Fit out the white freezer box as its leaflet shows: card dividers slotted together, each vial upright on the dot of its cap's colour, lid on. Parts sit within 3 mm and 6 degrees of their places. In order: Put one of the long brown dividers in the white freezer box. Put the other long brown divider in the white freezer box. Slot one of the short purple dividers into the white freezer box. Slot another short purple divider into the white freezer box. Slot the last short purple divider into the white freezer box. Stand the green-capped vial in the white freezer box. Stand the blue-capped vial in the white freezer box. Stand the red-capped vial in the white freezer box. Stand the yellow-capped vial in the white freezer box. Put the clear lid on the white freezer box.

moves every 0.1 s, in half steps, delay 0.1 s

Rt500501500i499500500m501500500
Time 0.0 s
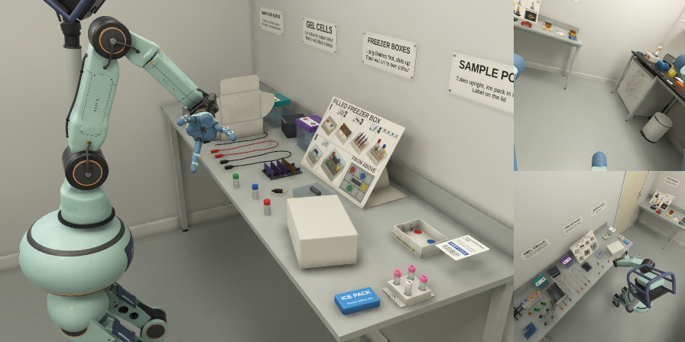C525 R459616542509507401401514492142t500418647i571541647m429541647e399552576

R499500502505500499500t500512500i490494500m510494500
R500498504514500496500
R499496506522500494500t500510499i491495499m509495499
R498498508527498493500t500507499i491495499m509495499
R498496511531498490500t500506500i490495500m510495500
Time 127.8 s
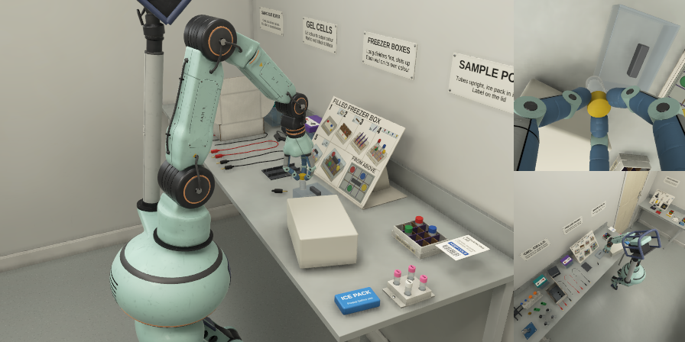C525 R535664592515598510597484519017t500482646i514508646m486508646e472550545

R603490474499516502500
R602498471500514500500
R600500467498514499500
R596500461498516499500
R596502454498516499500
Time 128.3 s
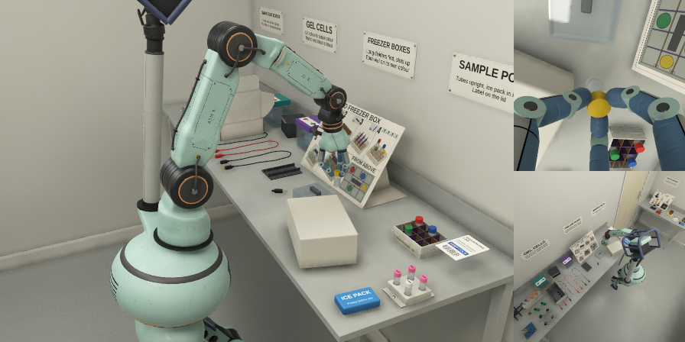C525 R563661583514599507599486505017t500483646i514508646m486508646e487557549

R589502445498516499500
R585500436498516499500
R579500430500516500500t500509496i490493494m509494495
R575500426501516498500t500510495i488492493m511493494
R571500421499514497500t500509496i490493494m509494495
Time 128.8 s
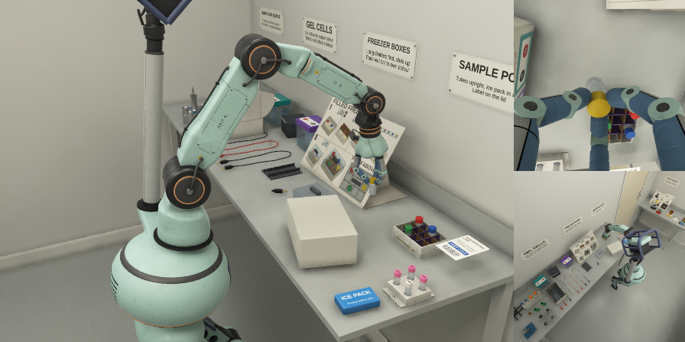C525 R586662567514599505599487490017t500483646i514508646m486508646e502565546

R568502419498514499500t500507496i492494495m507495496
R566506418498516499500t500509496i490494495m509494495
R564512417498516499500t500508497i492494496m507495496
R561524422498514499500i491494496m508495496
R559538430498514499500t500509496i490493495m510494495
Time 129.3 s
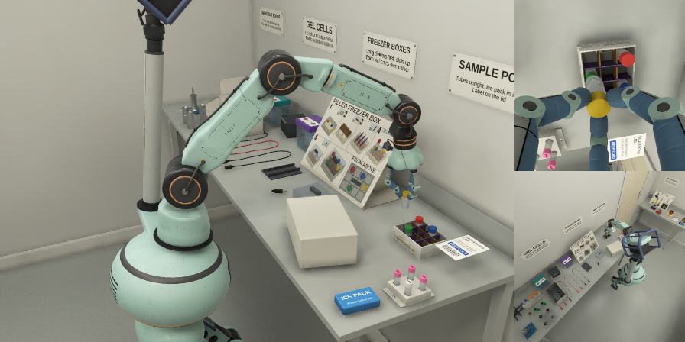C525 R605663544515599502596486476018t500482646i514508646m485508646e515575539

R551548444498514499500t500511495i488492493m511493494
R540552459498512499500
R529548473499508497500
R518536485501506498500t500509496i490493495m510494495
R508520493500504500500t500508496i492494496m507496496
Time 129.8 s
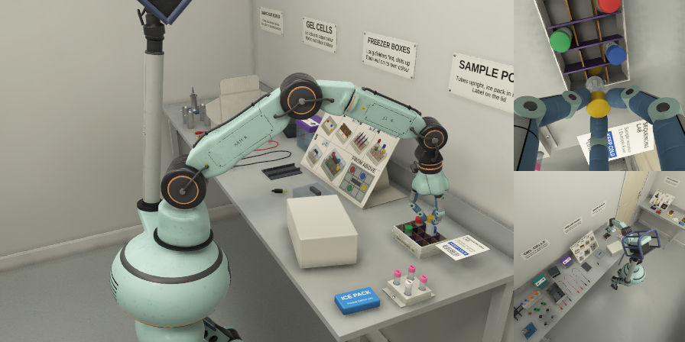C525 R616676532515599500593486466017t500482646i514508646m486508646e525587535

hold
hold
hold
hold
R501510503
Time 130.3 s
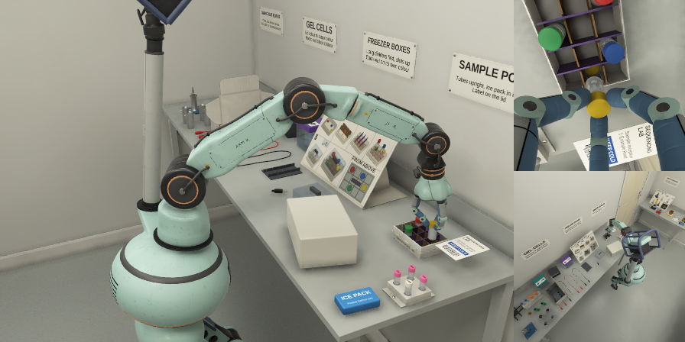C525 R617677531515599500593486465018t500482646i514508646m485508646e525588535

R500522507
R501532505497500501500
R499534502
R500530500500500500500
R500526500
